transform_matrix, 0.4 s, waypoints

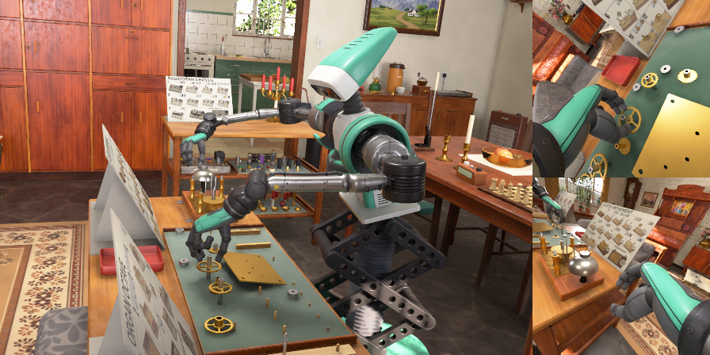R 591 -296 97, -6 52 -85, 71 62 33, 36, tips 15 21 124, 24 72 125, 7 72 126, -10 41 66, -21 40 59. L 549 443 69, 0 1 -100, -95 31 0, 27, tips 15 -26 124, 24 -68 125, 6 -68 125, -10 -40 66, -21 -40 59. Base. Camera 594 1579 595, -14 -95 -27, -99 12 8
right matrix: -0.697 0.714 -0.058 0.591 0.591 0.619 0.517 -0.296 0.405 0.327 -0.854 0.097; gripper: 0.036; thumb: 0.015 0.021 0.124; index: 0.024 0.072 0.125; middle: 0.007 0.072 0.126; ring: -0.010 0.041 0.066; little: -0.021 0.040 0.059
left matrix: -0.309 -0.951 0.000 0.549 -0.951 0.308 0.008 0.443 -0.007 0.002 -1.000 0.069; gripper: 0.027; thumb: 0.015 -0.026 0.124; index: 0.024 -0.068 0.125; middle: 0.006 -0.068 0.125; ring: -0.010 -0.040 0.066; little: -0.021 -0.040 0.059
base: 0.000 0.000 0.000

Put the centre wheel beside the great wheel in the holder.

right matrix: -0.698 0.714 -0.057 0.591 0.591 0.619 0.517 -0.296 0.405 0.327 -0.854 0.097; little: -0.022 0.040 0.059
left matrix: -0.309 -0.951 0.001 0.549 -0.951 0.309 0.008 0.443 -0.007 0.002 -1.000 0.065; gripper: 0.022; thumb: 0.015 -0.029 0.124; index: 0.024 -0.064 0.125; middle: 0.007 -0.065 0.125
